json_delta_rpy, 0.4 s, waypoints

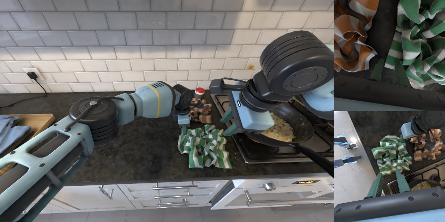R 380 -175 1138, 25 7 -97, 97 -6 25, 33. L 549 -88 925, -1 -14 -99, -100 0 1, 30. Base. Head 0 42. Camera 143 0 1410, 74 0 -67, 0 -100 0

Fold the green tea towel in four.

{"right": {"position": {"x": 0.6, "y": 0.0, "z": 0.2}}, "left": {"position": {"x": -2.3, "y": 0.6, "z": -4.5}, "rotation": {"roll": 0.0, "pitch": -0.3, "yaw": 0.0}, "grip": 0.19}, "base": {"forward": 0.0, "left": 0.1, "turn_left": 0.0}}
